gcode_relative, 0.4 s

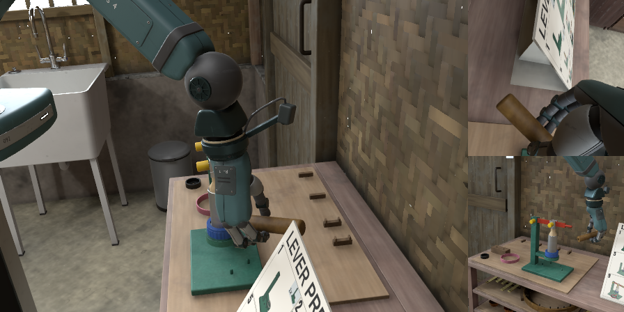R 651 -156 202, 29 54 -79, -21 -77 -60, 20, tips 15 30 124, 24 64 125, 6 64 125. Base. Camera 721 -727 584, -16 89 -42, 99 15 -7

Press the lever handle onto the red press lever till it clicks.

G91 G1 X-16.2 Y-10.8 Z11.5 A1.8 B3.9 C-15.0 S4.6
